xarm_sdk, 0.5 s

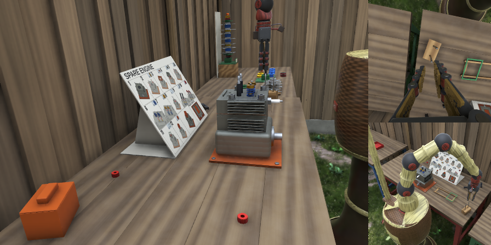R 476 -322 172, 0 1 -100, -22 98 1, 22. Base. Camera 405 1088 381, 31 -89 -33, -95 -31 -7
arm.set_servo_cartesian([476.4, -322.5, 171.7, 179.4, -0.1, -167.5])
arm.set_gripper_position(140)
base.move(0.0, 0.0, 0.0)

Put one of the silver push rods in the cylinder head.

arm.set_servo_cartesian([476.7, -322.5, 165.1, 179.9, -0.1, -167.5])
